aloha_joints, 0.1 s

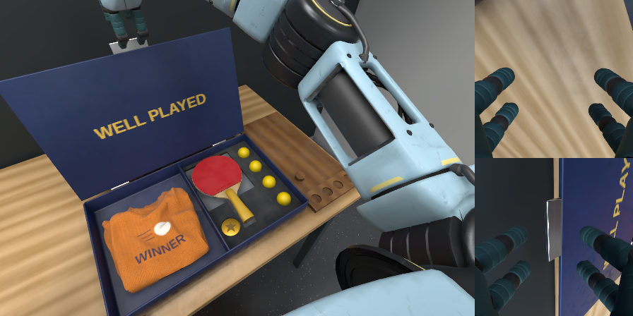R joints 107 14 -75 53 -109 90 37, 675 -113 1221, 53 0 -85, -85 -1 -53, 44, tips 19 -30 131, 19 30 131, -19 30 131, -19 -30 131. L joints 84 75 -80 123 91 -94 18, 396 287 991, 0 0 -100, -87 50 0, 69, tips 19 43 131, 19 -42 131, -19 -43 131, -19 43 131. Torso joints 706. Base. Head -32 49. Camera 121 -40 1403, 56 -35 -75, -52 -85 0
[1.467, 1.306, -1.397, 2.144, 1.590, -1.645, 0.316, 0.62, 0.019, 0.043, 0.131, 0.019, -0.042, 0.131, -0.019, -0.043, 0.131, -0.019, 0.043, 0.131, 1.866, 0.242, -1.309, 0.918, -1.894, 1.563, 0.638, 0.40, 0.019, -0.030, 0.131, 0.019, 0.030, 0.131, -0.019, 0.030, 0.131, -0.019, -0.030, 0.131, 0.706, 0.000, 0.000, 0.000, -0.551, 0.851]

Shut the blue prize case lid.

[1.467, 1.306, -1.397, 2.144, 1.590, -1.644, 0.315, 0.62, 0.019, 0.043, 0.131, 0.019, -0.043, 0.131, -0.019, -0.043, 0.131, -0.019, 0.043, 0.131, 1.870, 0.217, -1.310, 0.864, -1.895, 1.552, 0.612, 0.32, 0.019, -0.026, 0.132, 0.019, 0.025, 0.132, -0.019, 0.025, 0.132, -0.019, -0.025, 0.131, 0.706, 0.000, 0.000, 0.000, -0.548, 0.850]
